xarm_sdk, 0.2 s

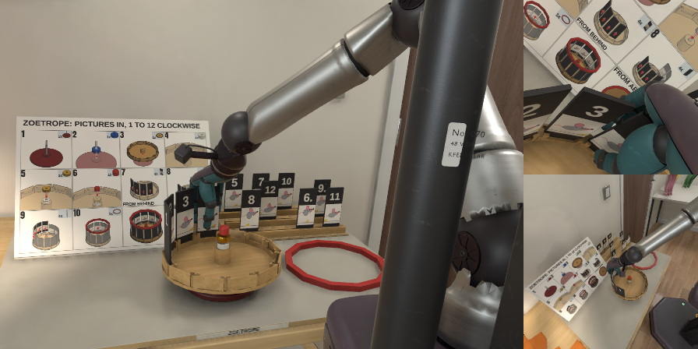R 513 363 106, 2 0 -100, 87 49 2, 21, tips 15 28 124, 21 66 126, 4 62 125, -13 61 122, -28 62 110. Base. Camera -407 314 460, 96 -7 -26, -5 -100 8
arm.set_servo_cartesian([513.1, 362.9, 105.7, 179.1, 0.7, 119.3])
arm.set_gripper_position(185)
arm.move_thumb(14.6, 27.9, 124.4)
arm.move_index(21.4, 65.7, 126.1)
arm.move_middle(4.0, 61.8, 124.6)
arm.move_ring(-12.9, 60.7, 121.7)
arm.move_little(-28.0, 62.1, 109.5)
base.move(0.0, 0.0, 0.0)

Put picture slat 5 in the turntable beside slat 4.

arm.set_servo_cartesian([513.1, 362.8, 105.7, 179.1, 0.7, 119.3])
arm.set_gripper_position(156)
arm.move_thumb(14.6, 30.9, 124.4)
arm.move_index(21.4, 63.6, 125.9)
arm.move_middle(4.0, 62.6, 125.6)
arm.move_ring(-12.2, 64.0, 121.4)
arm.move_little(-27.1, 65.3, 109.6)
